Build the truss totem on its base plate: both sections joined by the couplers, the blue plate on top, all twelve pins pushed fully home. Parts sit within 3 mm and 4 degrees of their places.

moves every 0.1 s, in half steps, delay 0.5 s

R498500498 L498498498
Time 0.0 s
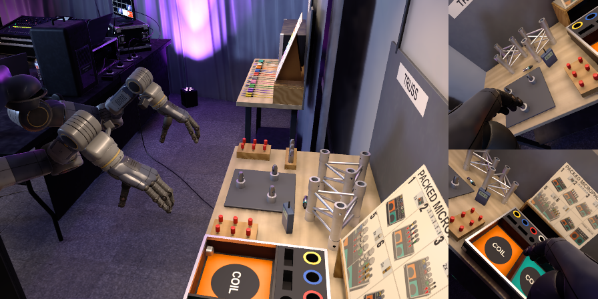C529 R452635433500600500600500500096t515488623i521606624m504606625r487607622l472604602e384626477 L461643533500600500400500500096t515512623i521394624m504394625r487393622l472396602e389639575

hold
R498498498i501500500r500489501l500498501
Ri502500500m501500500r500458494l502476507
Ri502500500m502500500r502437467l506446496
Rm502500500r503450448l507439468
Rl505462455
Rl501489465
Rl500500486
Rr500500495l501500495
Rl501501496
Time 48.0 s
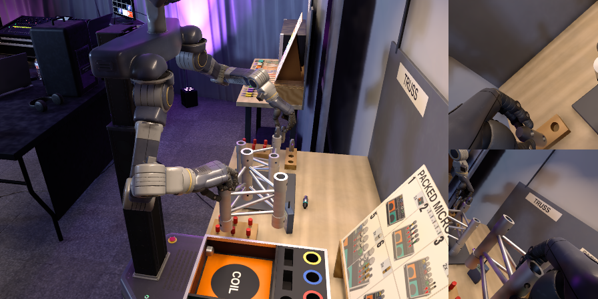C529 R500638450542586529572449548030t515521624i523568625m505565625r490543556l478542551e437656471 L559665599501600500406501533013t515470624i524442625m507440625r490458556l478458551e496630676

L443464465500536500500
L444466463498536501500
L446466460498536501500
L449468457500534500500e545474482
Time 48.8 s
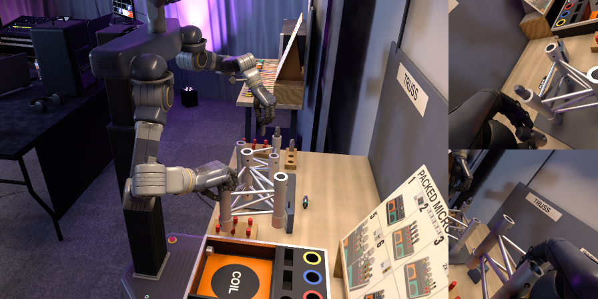C529 R500638450542586529572449548030t515521624i523568625m505565625r490543556l478542551e437656471 L535650582501600500437501578013t515470624i524442625m507440625r490458556l478458551e504621677

L461478443498534501500e557484447
L462480445498532501500
L469488455500528500500
L477498467500522500500
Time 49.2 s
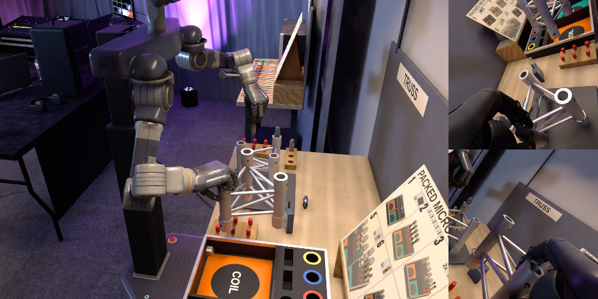C529 R500638450542586529572449548030t515522624i523568625m505565625r490543556l478542551e437656471 L526644571501600500460500592013t515470624i524442625m507440625r490458556l478458551e518615668

L486506483498512501500
L492508496
L496504501
hold
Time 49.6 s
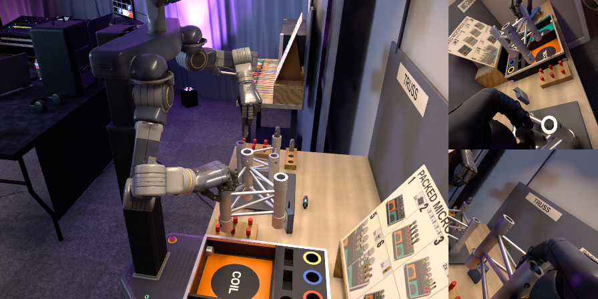C529 R500638450542586529572449548030t515521624i523568625m505565625r490543556l478542551e437656471 L517639558500600500485500599013t515470624i524442625m507440625r490458556l478458551e529612656

hold
hold
L499502503499498498500
L496504501499496496500
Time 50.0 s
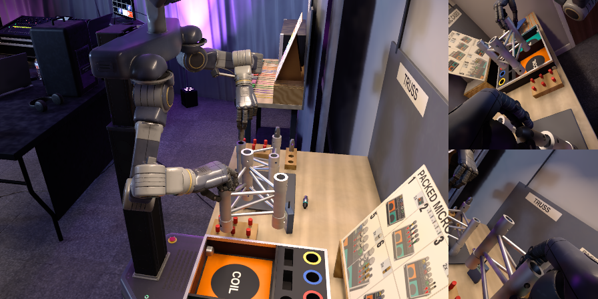C529 R500638450542586529572449548030t515521624i523568625m505565625r490543556l478542551e437656471 L515641554500600500493500600013t515470624i524442625m507440625r490458556l478458551e530613653

L496510501499496496500t503483495m499508496
L496514501499496496500
L497518503
L497520503
L499524503
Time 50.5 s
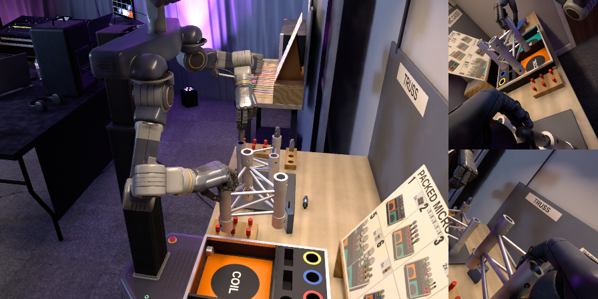C529 R500638450542586529572449548030t515521624i523568625m505565625r490543556l478542551e437656471 L515641554501600499491501600013t515470624i524442625m507440625r490458556l478458551e530613653

L499526503e493508504
Rt502531490i499489498 L497526503
L499524503
L499516503
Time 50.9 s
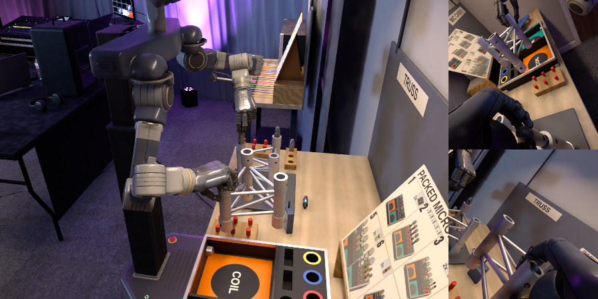C529 R500638450542586529572449548030t515521624i523568625m505565625r490543556l478542551e437656471 L515645554503600499489501599013t516470624i524442625m506441625r490458556l478458551e529616654

L499508503
hold
L497500503
hold
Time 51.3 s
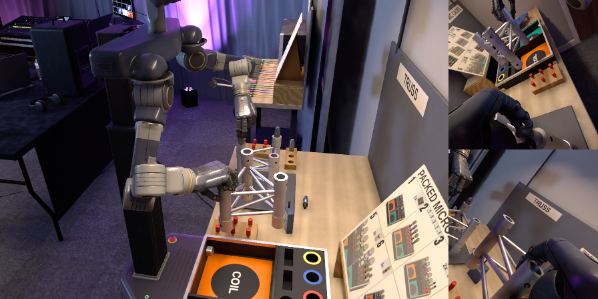C529 R500638450542586529572449548030t514522624i524568625m505565625r490543556l478542551e437656471 L515651554503600499490501599013t516470624i524442625m506441625r490458556l478458551e528618655

hold
L499498503t501487497i498507498m500505498
L499496503t500496499i499503499m500502499
Lt500501500i500499500m500499500
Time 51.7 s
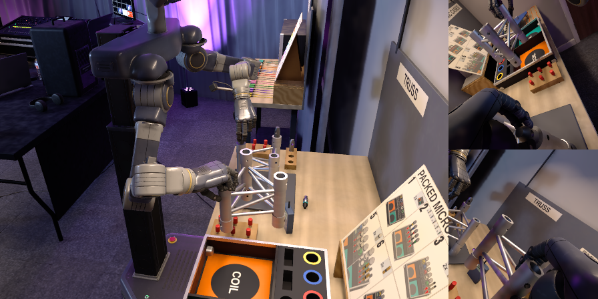C529 R500638450542586529572449548030t514522624i524568625m505565625r490543556l478542551e437656471 L515653554503600499489501599013t516470624i524442625m506441625r490458556l478458551e527619655

Lt500502500i500498500m500498500
Lt500503500i500497500m500497500
Lt500504500i500496500m500496500
L497488503t500507500i500489500m500491500r500500503l501501504
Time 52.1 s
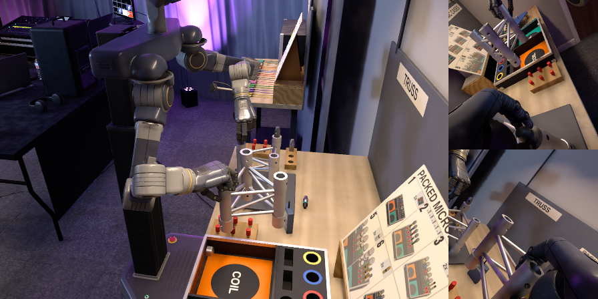C529 R500638450542586529572449548030t514522624i524568625m505565625r490543556l478542551e437656471 L515653554503600499489501599014t515470624i524442625m506440625r490458556l478458551e527619655

L499474504t500504500r500501504l500501503
L503456510500496500500r500500505l501502506
Rt504531490 L510448518500494500500r500500504l500501503
L527464533500488500500r500500503l500500503
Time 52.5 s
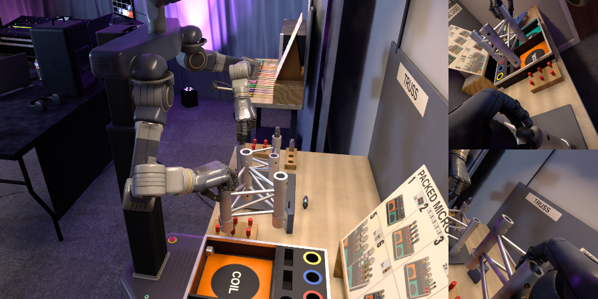C529 R500638450542586529572449548030t514522624i524568625m505565625r490543556l478542551e437656471 L515652554503600499489501599020t515473624i524439625m506437625r490458556l478458551e527619655

L543488551500480500500l500500502
L557512568501472502500r500500502l501501502e443510566
L564526576501470502500l501500501e429518568
L566536578500468500500l500500501e422526560
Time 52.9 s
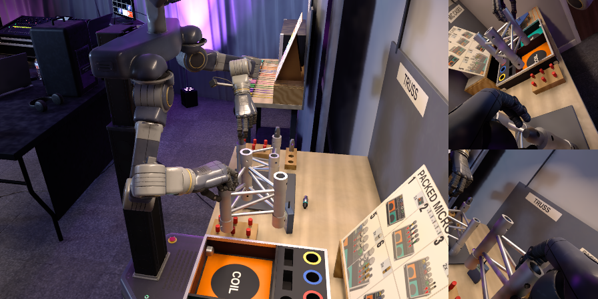C529 R500638450542586529572449548030t514522624i524568625m505565625r490543556l478542551e437656471 L516645555503600499488501599034t515478624i524429625m506429625r490458561l478460556e529615655

L566540576500468500500r500501501l500500501e425528549
L565544574500470500500e430526537
L565546572500470500500r500501501e438524528
L563548573500468500500r500501501
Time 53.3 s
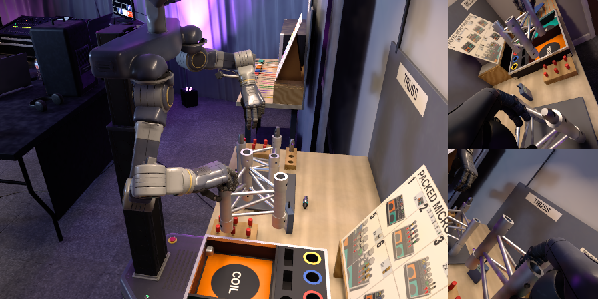C529 R500638450542586529572449548030t514522624i524568625m505565625r490543556l478542551e437656471 L529645568502600500469501595034t515478624i524429625m506429625r490458564l479461559e517617669

L563548573500468500500
L563548573500468500500
L562550571500468500500
L560554569500470500500e477518499
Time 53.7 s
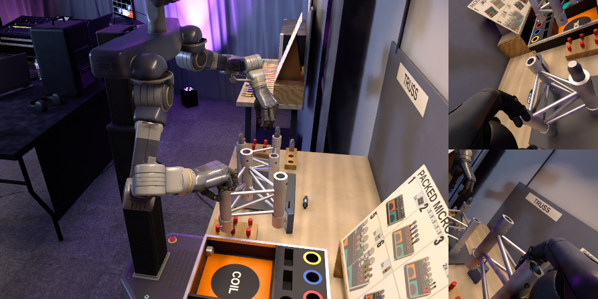C529 R500638450542586529572449548030t514522624i524568625m505565625r490543556l478542551e437656471 L542654582502600500450501586034t515478624i524429625m506429625r490459565l479461560e501623678

L559558567500470500500e482516497
Rt505531490i498488497 L556560566500468500500
L553558563500470500500
L543558551502476499500
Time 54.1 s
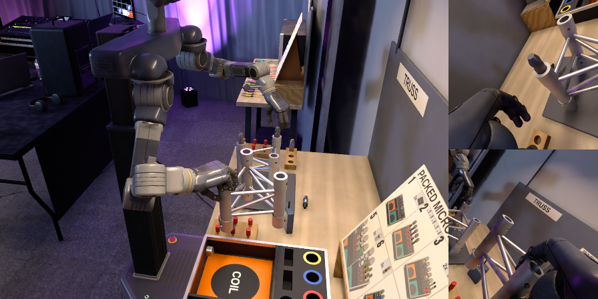C529 R500638450542586529572449548030t514522624i524568625m505565625r490543556l478542551e437656471 L556665598501600500430501572034t515478624i524429625m506429625r490460566l479461560e491629679

L533556538502482499500
L517550522
L505544509499496498500
L499532503
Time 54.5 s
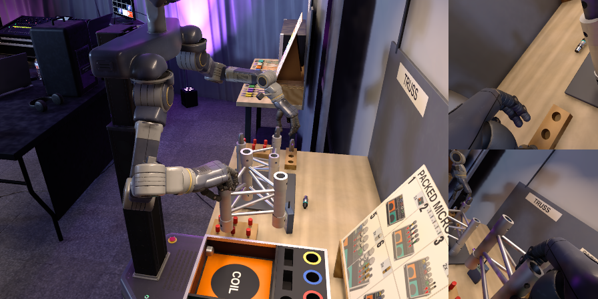C529 R500638450542586529572449548030t515522624i524568625m505565625r490543556l478542551e437656471 L569678612500600500415500553034t515478624i524429625m506429625r490460566l479461560e488633678

L498520501e501504497
L498510501
hold
Rt502531490m501488494
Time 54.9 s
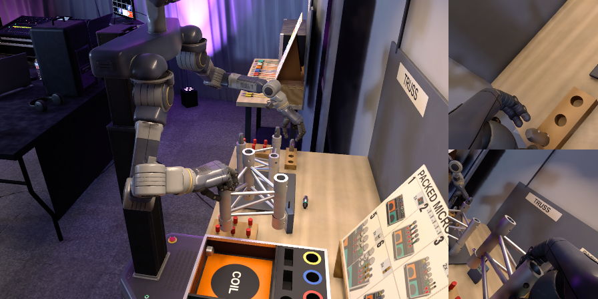C529 R500638450542586529572449548030t516521624i523568625m505565625r490543556l478542551e437656471 L576690619500600500410499544034t515478624i524429625m506429625r490460566l479461560e487638675

hold
Lt500496500i500505500m500504500
Lt500495500m500505500
L499500498t500495500i500506500m500505500
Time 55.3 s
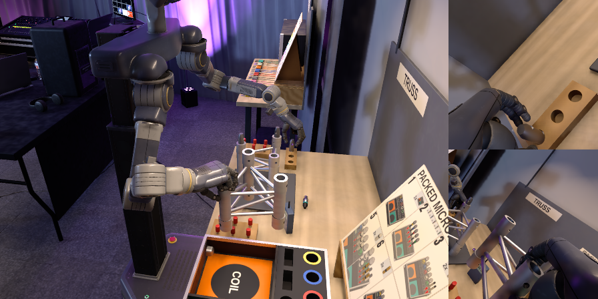C529 R500638450542586529572449548030t516521624i523568625m505565625r490543556l478542551e437656471 L576694619500600500410500543034t515478624i524429625m506429625r490460566l479461560e487639674

Lt500496500i500506500m500505500
Lt500496500i500506500m500505500
Lt500496500i500506500m500505500
Lt500496500i500506500m500505500
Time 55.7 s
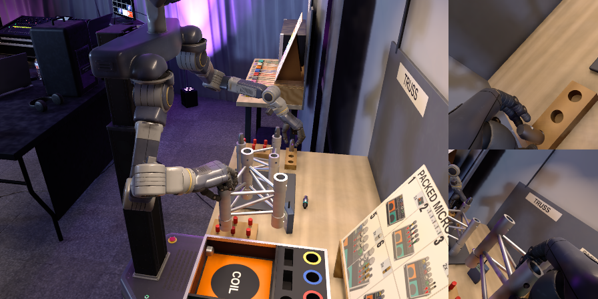C529 R500638450542586529572449548030t516521624i523568625m507565625r490543556l478542551e437656471 L576694619500600500410500543028t515475624i524432626m506432625r490460566l479461560e487639674

Lt500501500i500501500m500505500
Lt500493498i499503499m500502499
Lt501486496i498506498m500504498r500500497l500500497
Lt501483495i498507497m500505497l501500497
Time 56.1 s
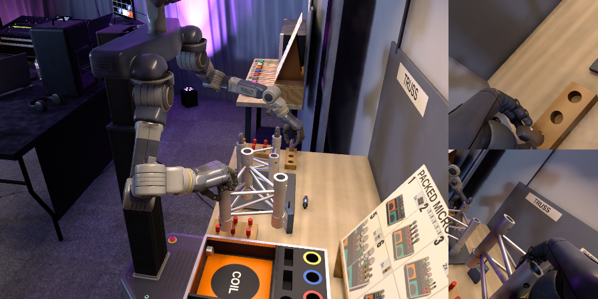C529 R500638450542586529572449548030t516521624i523568625m507565625r490543556l478542551e437656471 L576694619500600500410500543016t515470625i524439626m506438625r490460566l479461560e487639674

Lr500500497
L498496501t501484495i499509497m499508496r500500497l501499497
L498488501
L498476501t502484495r500500497l500500498
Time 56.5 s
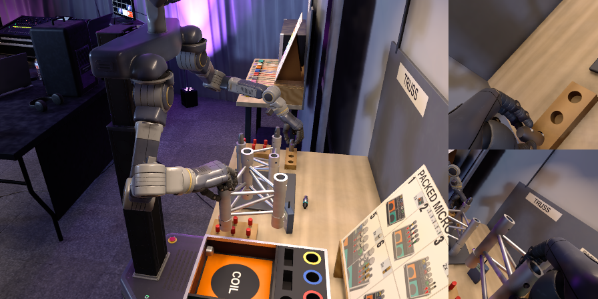C529 R500638450542586529572449548030t516521624i523568625m507565625r490543556l478542551e437656471 L576694619500600500410500543015t515470624i524440626m506440626r490460565l479461559e487639674

L497456497r500500497l500500498
L494438487500498500500t502483495i498509497l500500498
L491426471500494500500r500499498l500499498
L489420457500490500500e536476501
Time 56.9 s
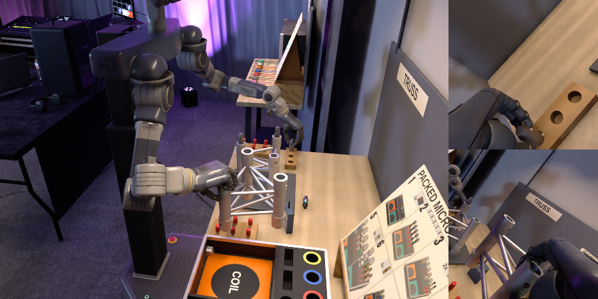C529 R500638450542586529572449548030t516521624i523568625m507565625r490543556l478542551e437656471 L576694619500600500410500543013t515469624i524441625m506440625r490460561l479460555e487639674

L487416445500488500500
L485418438500486500500r499499499l500499499
L483424432500486500500
L483430426500486500500e576474470
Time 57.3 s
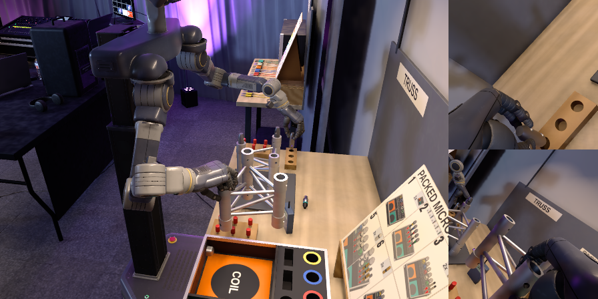C529 R500638450542586529572449548030t516521624i523568625m507565625r490543556l478542551e437656471 L575681615500600500409500541013t515469624i524441626m505440625r491460558l479460553e490636675

L481440418500486500500r500499499e583472457
L476450411500486500500e587474443
L476454409498486501500e586474427
Rt501531490i499489497m499488494 L475456407498486501500e583472417
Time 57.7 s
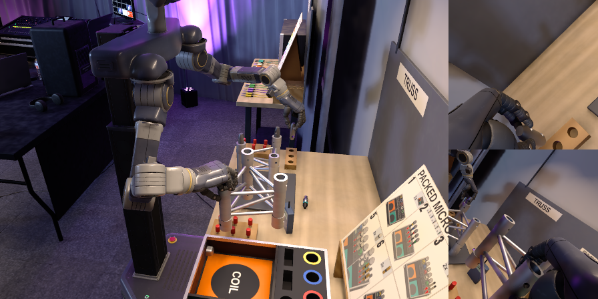C529 R500638450542586529572449548030t516521624i523568625m507565625r490543556l478542551e437656471 L572664602500600500405500532013t515469624i524441626m505440625r490459557l478459552e502631673

L476456409500486500500e578468406
L474458410500486500500e569468399
L467462408500486500500e558470392
L461470410500486500500e546474391
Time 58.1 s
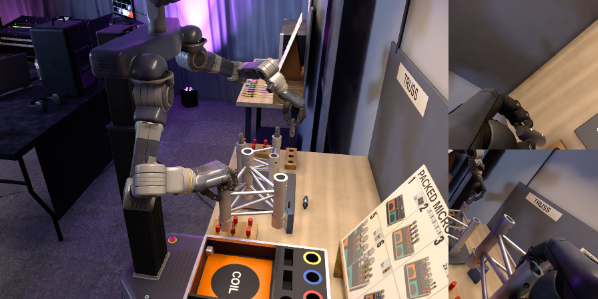C529 R500638450542586529572449548030t516521624i523568625m507565625r490543556l478542551e437656471 L567652582500600500402500522013t515469624i524441626m505440625r490458556l478459551e520625661

L453478410500486500500e537464396
L445484412498486501500e531436398
L442486416498486501500e522424403
L445488419500486500500e511422402
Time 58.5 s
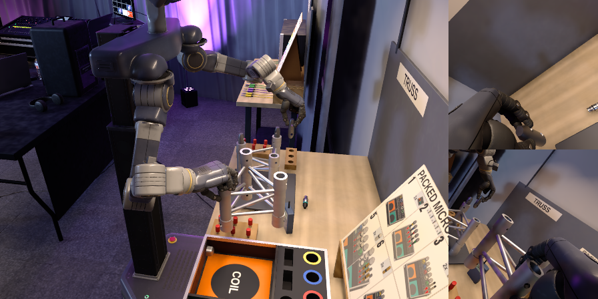C529 R500638450542586529572449548030t514522624i524567625m507566625r490543556l478542551e437656471 L562643562500600501401500511013t515469624i524441626m505440625r490458556l478459551e535618639

L454496433500490500500e501432416
L465504450500492500500e495446439
Rt504531490e501498504 L479506473e496464466
L491508492498498501500e498484486
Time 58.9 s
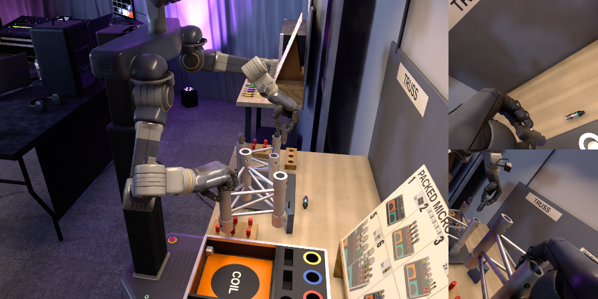C529 R500638450542586529572449548030t514522624i524567625m507566625r490543556l478542551e437656471 L551640542500600500400500500013t515469624i524441626m505440625r490458556l478459551e542606616

L496506501e499496498
Le501500502
hold
hold
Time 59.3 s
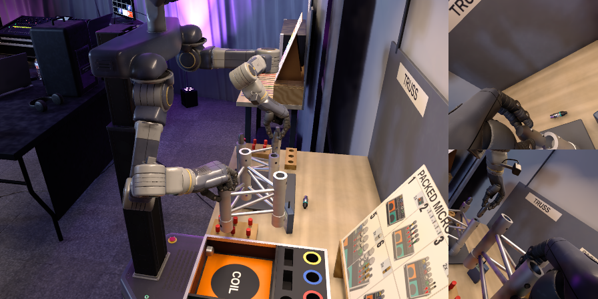C529 R500638449542586529572449548030t514522624i524567625m507566625r490543556l478542551e437656472 L543640530500600501400500493013t515469624i524441626m505440625r490458556l478459551e541594602

hold
Rt505531490m499487494
L499498504
hold
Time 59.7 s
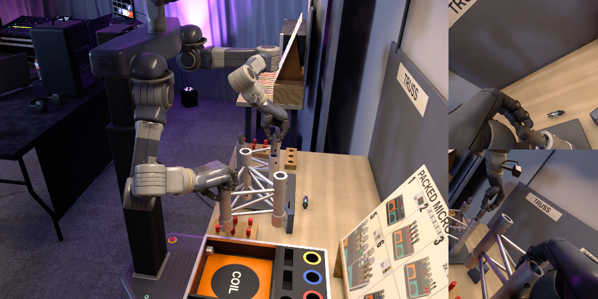C529 R500638450542586529572449548030t514522624i524567625m507566625r490543556l478542551e437656472 L543641530500600500400500493013t515469624i524441626m505440625r490458556l478459551e541593602

hold
hold
L497500505497498499500i498510496r500499499e501494502
Re496500495 L497504505497498497500e501486502
L497510505497498497500e501488502
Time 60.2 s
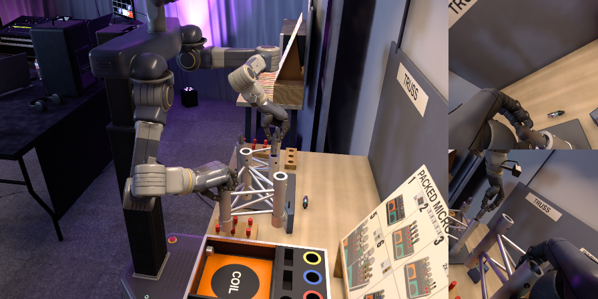C529 R500638450542586529572449548030t515522624i524568625m506565625r490543556l478542551e437656472 L543641530500600500400500493013t515469624i524441626m505440625r490458556l478459551e541593602

Re501502496 L497514503497498499500e499494498
L497516503e500500500
L497520503e499506496
L499520503
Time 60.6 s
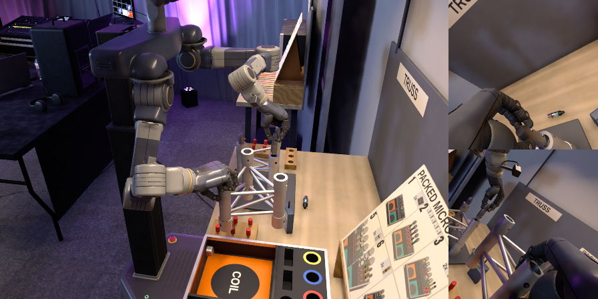C529 R500638450542586529572449548030t516522624i524568625m506565625r490543556l478542551e437656472 L543641530500600499400500492013t515469624i524441625m505440625r490457556l478459551e541592602

L499526503
L499526503
L497524503
L497516503
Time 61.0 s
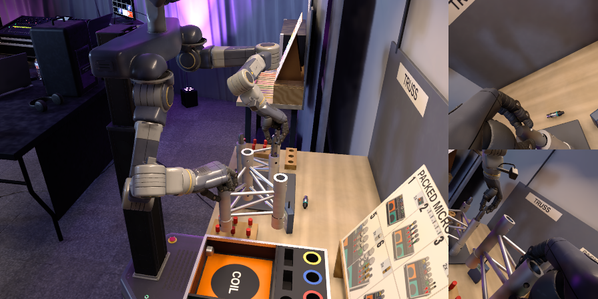C529 R500638450542586529572449548030t516522624i524568625m506565625r490543556l478542551e436656471 L543645530501600498400501491013t515469624i524441625m505440625r490457556l478459551e541592602

L499508503
hold
hold
hold
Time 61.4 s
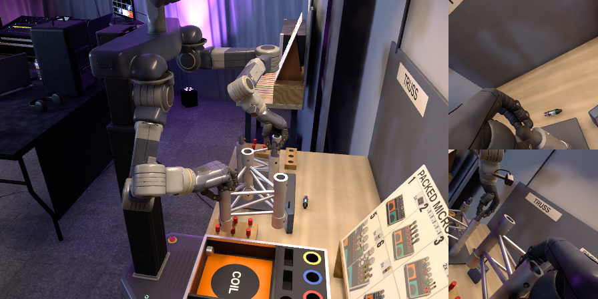C529 R500638450542586529572449548030t516522624i524568625m506565625r490543556l478542551e436656471 L543651530501600498400501491013t515469624i524441625m505440625r490457556l478459551e541595602

R504486511501494497500t502530490 Lt501491498i499505499m500504499
R508478518501490497500 L497496503t500499500i500501500m500501500
R507482515 Lt500501500i500499500m500498500
R500492508503496495500 Lt500502500i500497500m500497500
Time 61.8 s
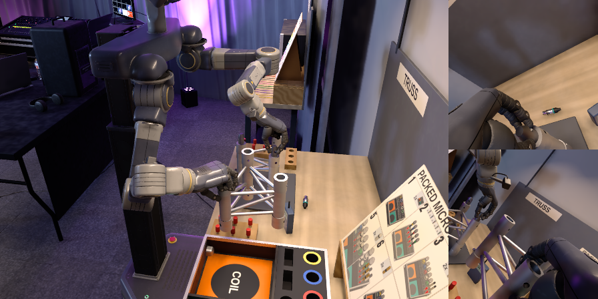C529 R500638450542586529572449548030t516522624i524568625m506565625r490543556l478542551e436656471 L543653530501600498400501491013t515469624i524441625m505440625r490457556l478459551e541596602

Lt500503499i500496499m500496499
R499490504 L499496503t500507500i500490500m500492500r500501502l500501502
R514472523501488497500e497482478 L499486503t500509500i500488500m500489500r500503503l500501504
R529452545501474497500e493462456 L498472507i499490500r500502506l500501503
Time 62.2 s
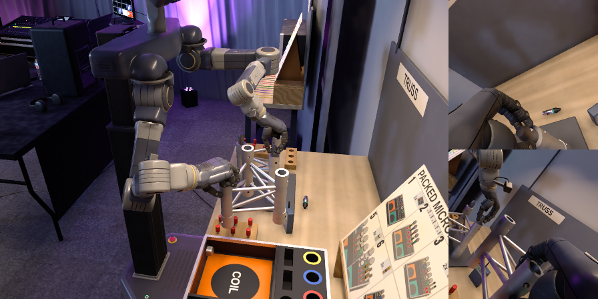C529 R502636452540586531570449551030t515522624i524568625m506565625r490543556l478542551e437655470 L543653530501600498400501491017t515471625i525440626m505438625r490457556l478459551e541596602

R538444559501466497500e493448444 L498454515m501495500r500501504l501501505
R542444567503464495500e507446443 L500440525l501501504
R543448570503464495500e519446448 L501444550500504500500r500500502l501501504e502452547
R544456574503464497500e539454458 L503460575500506500500r500500502l500500502e501444577
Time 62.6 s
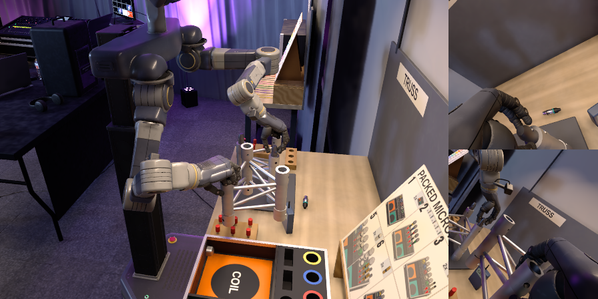C529 R503634454539586532567449554030t515522624i524568625m506565625r490543556l478542551e437653468 L543651530501600498400501491031t515477624i524431625m506430625r490458558l478459553e541595602

R544462579503464497500e561464468 L505476597500508500500r500500502e498464601
R545464582503464497500e574470477 L507490609501510502500r500500502l500500501e490486616
R547466582503464497500e583468482 L506500611501510502500r500500502e480500624
R546466580503464497500 L505510610502508499500r500500502e471504627
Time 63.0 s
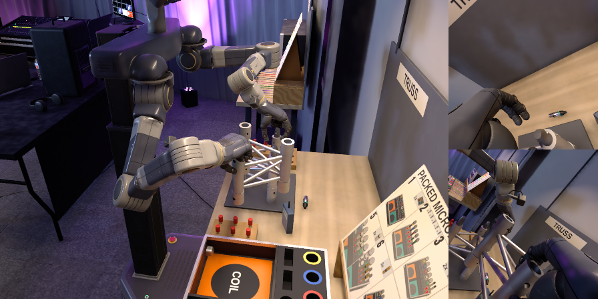C529 R512623468529586541550450570029t515522624i524568625m506565625r490543556l478542551e438642456 L543640535501600498400501492040t515480624i524426625m506426625r490460562l479461558e542588608

R542470579503464497500 L504518608502508499500e457512625
R540474582503464497500 L504524608501508502500e441520625
R539478584503464497500 L504528608501508502500e424520626
R536482589503464497500 L507530609500510500500e404518620
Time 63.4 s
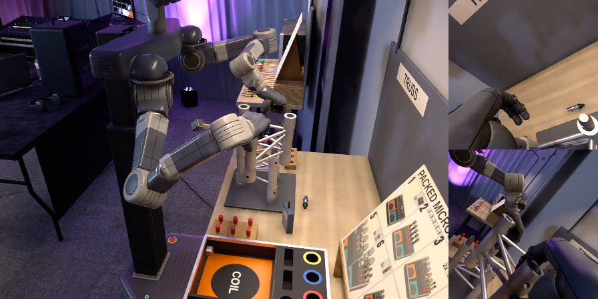C529 R524615487515587548526450583029t515522624i524568625m506565625r490543556l478542551e453634449 L545638560501600498400501500040t515481624i524425625m506426625r490460565l478461560e540583634

R536484589502464499500 L506534607502510499500e392520611
R536484587502464499500 L505540603502508499500e386522592
R532486582504466499500 L505546597500508500500e382524577
R529492573504470499500 L505552595500508500500e384520557
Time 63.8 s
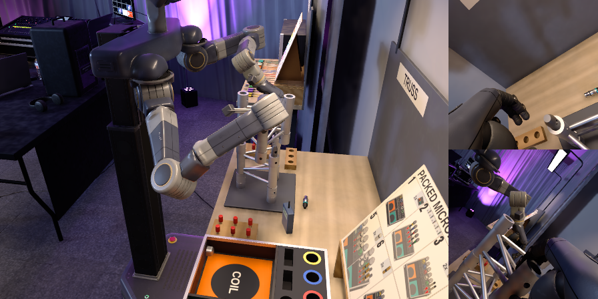C529 R532611503504587550504450587029t515522624i524568625m506565625r490543556l478542551e472626450 L547643581500600499400500506040t515481624i524425625m507426625r490460566l479461560e527586661

R521496552504480499500 L505552591502508499500e392514544
R510502531504488499500 L502550581500508500500e410510526
R502506512504494501500 L502536560500506500500e438502515
R498508501 L499522538e466500506
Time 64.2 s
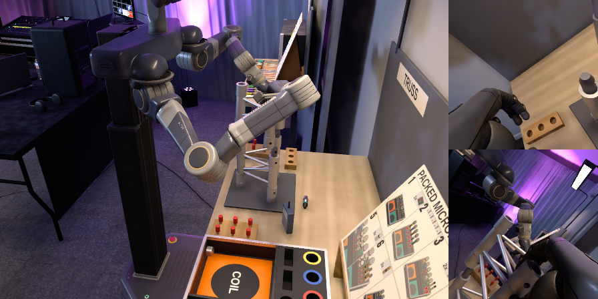C529 R540609522490587548481451585029t515522624i524568625m506565625r490543556l478542551e492618458 L549652603500600499401500513040t515481624i524425625m507426625r490460566l479461560e502591683

R498510494 L499510517
R499504496503500503500
R497500499
hold
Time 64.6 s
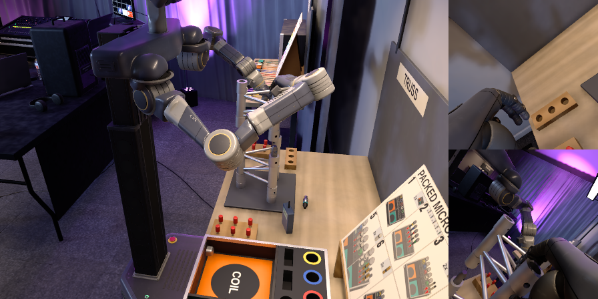C529 R543610530485587547471451582029t515522624i524568625m506565625r490543556l478542551e500616464 L550663621500600500402500519040t515481624i524425625m507426625r490460566l479461560e482593690

hold
hold
hold
R497496497
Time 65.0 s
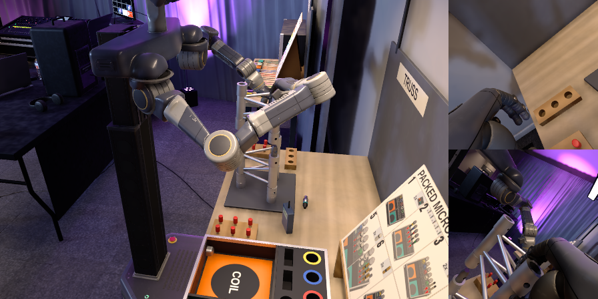C529 R543612530484587547471450582029t515522624i524568625m506565625r490543556l478542551e500617465 L551664623500600500402500519040t515481624i524425625m507426625r490460566l479461560e480593691

R496496495 L497498497
hold
R495494497 L497498497
hold
hold
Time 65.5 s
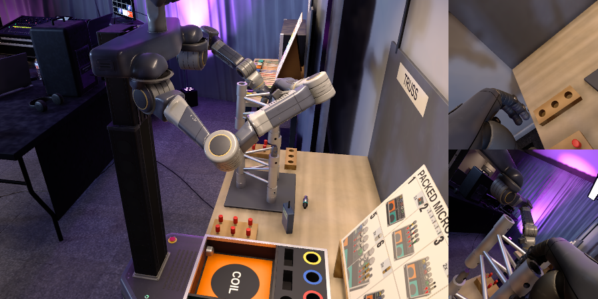C529 R543612530484587547471451582029t515522624i524568625m506565625r490543556l478542551e499617465 L551664623500600500402500519040t515481624i524425625m507426625r490460566l479461560e480593691

R498500501502500499500
R498504501501500497500
R497506503501500496500
R496508501501500496500
R498510501
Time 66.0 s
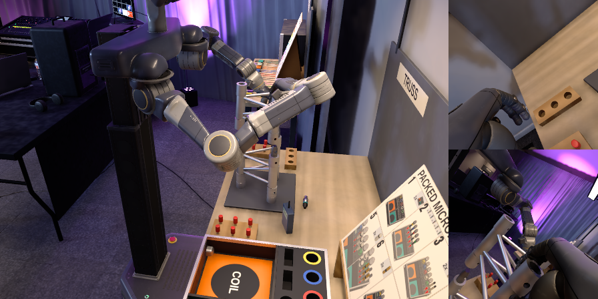C529 R543612530484587547471451582029t515522624i524568625m506565625r490543556l478542551e499617464 L550664622500600500402500519040t515481624i524425625m507426625r490460566l479461560e480593691

R497510499
R497508499
R497504499
R497500499
